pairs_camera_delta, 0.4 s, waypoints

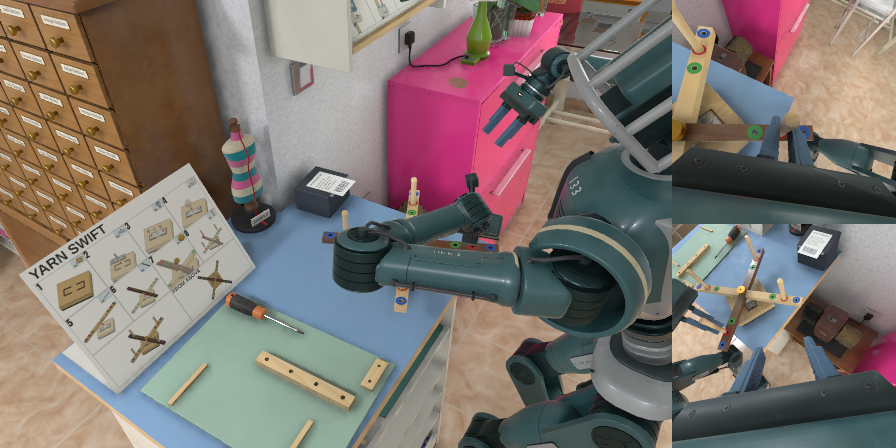R 385 -217 1275, -58 72 39, -24 -61 76, 55. L 316 16 1192, 28 18 94, 93 19 -32, 12. Base. Camera 909, -6 -77 -64

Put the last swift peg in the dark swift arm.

L: position x=-1 y=+2 z=+3 rotation rx=+0.0 ry=-0.4 rz=-0.3 grip=-12 | base forward=+0 left=+0 turn_left=+0.0
